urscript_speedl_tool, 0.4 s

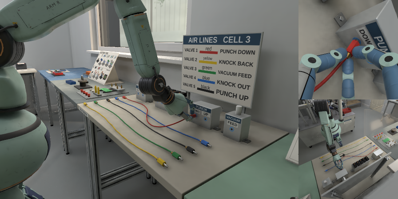R 173 299 800, 64 62 45, 74 -35 -57, 9, tips 0 -10 147, 14 8 147, -10 5 148. Base. Camera 349, 0 28 96, 100 0 0

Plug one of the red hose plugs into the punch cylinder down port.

speedl(in_tool([0.012, 0.007, 0.018, 0.00, 0.00, 0.00]), a=5)
rq_move(255)
set_thumb([0.000, 0.019, -0.007])
set_index([0.000, 0.000, 0.000])
set_middle([0.024, -0.012, -0.016])
set_base([0.000, 0.000, 0.000])
